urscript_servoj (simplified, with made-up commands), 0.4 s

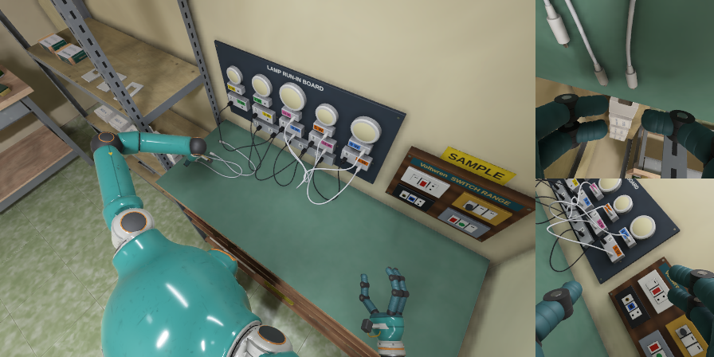R joints 50 130 -87 131 68 66 44, 381 -367 259, 80 60 7, 27 -46 85, 79, tips 0 -48 146, 12 47 147, -12 48 147. L joints 87 92 -89 110 57 -83 55, 461 525 61, 14 59 -80, -98 -5 -21, 26, tips 0 22 130, 12 -21 131, -12 -21 130. Torso joints 434. Base. Camera 93 -286 1024, 40 39 -83, 61 -79 -7
right: servoj([0.8702, 2.2739, -1.5141, 2.2898, 1.1853, 1.1453, 0.7693])
right: rq_move(95)
right: set_thumb([0.000, -0.048, 0.146])
right: set_index([0.012, 0.047, 0.147])
right: set_middle([-0.012, 0.048, 0.147])
left: servoj([1.5216, 1.6056, -1.5456, 1.9282, 1.0025, -1.4406, 0.9621])
left: rq_move(202)
left: set_thumb([0.000, 0.022, 0.130])
left: set_index([0.012, -0.021, 0.131])
left: set_middle([-0.012, -0.021, 0.130])
set_torso([0.434])
set_base([0.000, 0.000, 0.0000])

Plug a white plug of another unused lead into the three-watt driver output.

right: servoj([0.8704, 2.2736, -1.5136, 2.2902, 1.1858, 1.1443, 0.7687])
right: rq_move(94)
right: set_index([0.012, 0.048, 0.147])
right: set_middle([-0.012, 0.047, 0.146])
left: servoj([1.5050, 1.6004, -1.5506, 1.9076, 0.9902, -1.4175, 0.9588])
left: set_middle([-0.012, -0.022, 0.131])
set_base([0.000, 0.000, 0.0001])
